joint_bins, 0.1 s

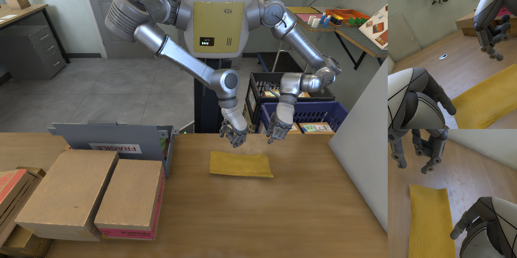R joints 98 32 -111 113 54 -47 70, 568 43 121, -3 -27 -96, 67 71 -22, 30, tips 13 19 134, 17 83 135, 7 47 80, -11 43 71. L joints 13 54 -19 124 -141 62 -139, 527 214 94, 13 -23 -96, -98 12 -16, 16, tips 15 -28 134, 16 -73 136, 7 -47 80, -11 -43 72. Torso joints 698. Base. Camera 1099 -71 682, -72 -3 -69, -3 100 -1

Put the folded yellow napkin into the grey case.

128 125 127 123 131 136 114 79 128 128 128 128 128 128 128 128 128 128 128 128 128 128 128 128 128 128 128 40 128 128 128 128 128 128 128 128 128 128 128 128 128 128 128 128
